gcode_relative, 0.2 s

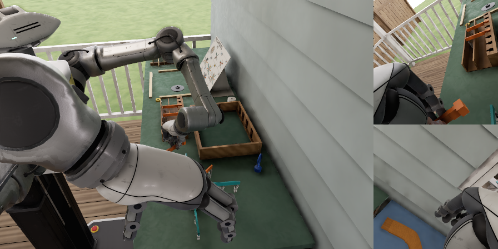R 443 -532 546, 0 0 -100, 100 0 0, 104, tips 9 -10 133, 25 112 135, 7 113 135, -11 113 131. L 456 13 210, -4 7 -100, 55 -83 -9, 1, tips 17 -40 134, 26 -58 136, 7 -58 135, -11 -47 60. Base. Camera 451 -730 852, 6 80 -59, 99 -10 -4

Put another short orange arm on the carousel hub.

T2 G91 G1 X-2.5 Y-55.0 Z-0.3 A-0.1 B0.0 C4.4 S0.0
